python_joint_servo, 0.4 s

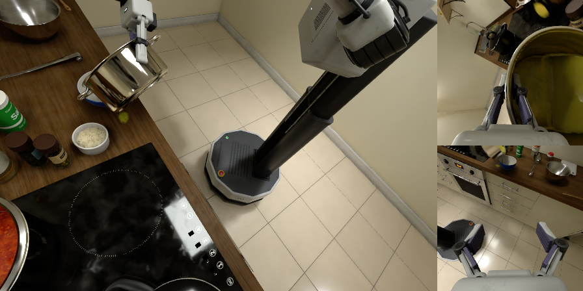R joints 147 56 107 16 -38 57, 526 -345 277, 32 76 -57, 94 -30 12, 96. L joints 114 -9 69 -49 -89 -100, 594 350 267, -34 84 -42, 58 -16 -80, 6. Torso joints 830. Camera 420 767 626, -13 -54 -83, -96 -15 25
right.servo_j([2.574, 0.975, 1.866, 0.276, -0.669, 0.999])
right.gripper.move(0.096)
left.servo_j([1.995, -0.156, 1.212, -0.856, -1.554, -1.747])
left.gripper.move(0.006)
torso.move(0.830)

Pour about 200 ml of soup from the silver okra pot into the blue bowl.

right.servo_j([2.577, 0.979, 1.868, 0.270, -0.668, 1.003])
left.servo_j([1.965, -0.159, 1.140, -0.866, -1.615, -1.807])
left.gripper.move(0.000)
